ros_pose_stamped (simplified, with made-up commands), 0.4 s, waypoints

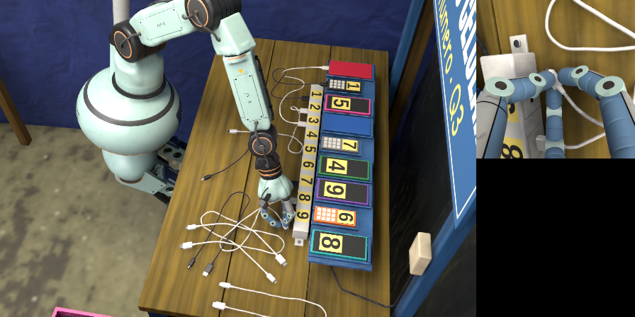R 297 -513 19, 16 -45 -88, -50 73 -47, 8, tips 0 -9 144, 11 5 146, -13 5 146. Base. Camera 81 -1226 1232, 8 61 -78, 99 -15 -1
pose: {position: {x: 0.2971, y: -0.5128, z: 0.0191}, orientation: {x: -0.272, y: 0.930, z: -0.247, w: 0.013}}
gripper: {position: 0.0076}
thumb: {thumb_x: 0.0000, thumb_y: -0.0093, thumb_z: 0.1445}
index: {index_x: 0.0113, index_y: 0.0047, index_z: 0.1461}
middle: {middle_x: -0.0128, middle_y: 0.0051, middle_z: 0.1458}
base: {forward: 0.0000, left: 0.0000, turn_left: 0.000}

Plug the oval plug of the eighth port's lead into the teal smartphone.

pose: {position: {x: 0.2872, y: -0.5184, z: 0.0396}, orientation: {x: -0.272, y: 0.930, z: -0.247, w: 0.013}}
gripper: {position: 0.0000}
thumb: {thumb_x: 0.0000, thumb_y: -0.0063, thumb_z: 0.1425}
index: {index_x: 0.0013, index_y: 0.0007, index_z: 0.1400}
middle: {middle_x: -0.0028, middle_y: 0.0011, middle_z: 0.1408}
base: {forward: 0.0002, left: 0.0003, turn_left: 0.000}
